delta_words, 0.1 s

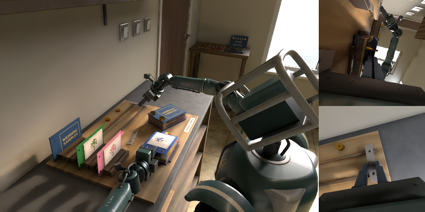R -74 587 1141, -58 78 23, 37 0 93, 21. L 2 563 709, 34 12 93, 5 -99 11, 3. Base. Camera 625, 2 47 88, 100 -4 0

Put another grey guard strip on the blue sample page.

R right 3 up 32 near 16 close 21 L right 0 tipaway 0 open 14 B500500500
